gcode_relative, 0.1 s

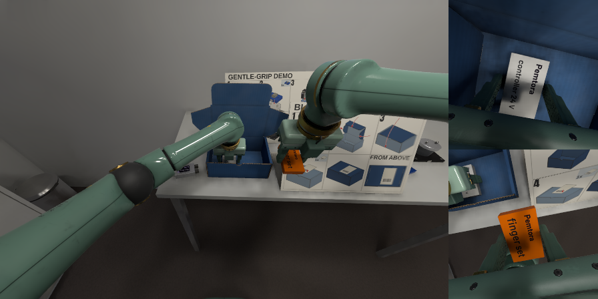R 425 -173 200, 22 0 -98, -1 -100 -1, 49. L 581 -19 20, 25 -2 -97, -3 -100 1, 66. Base. Head 0 45. Camera 143 0 511, 71 0 -70, 0 -100 0

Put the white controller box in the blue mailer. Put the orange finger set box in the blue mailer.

T1 G91 G1 X0.0 Y0.0 Z0.0 A0.0 B0.0 C0.0 S39.0
T2 G91 G1 X-0.5 Y0.8 Z1.3
